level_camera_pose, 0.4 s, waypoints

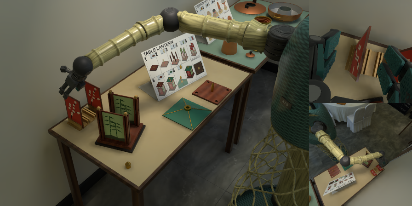R -423 970 1305, -45 82 35, 61 -1 79, 70. Base. Camera 1222, -1 63 78, 100 1 0
R394743576455582535561499579070 B500500500

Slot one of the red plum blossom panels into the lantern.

R395746578459586530561501579030
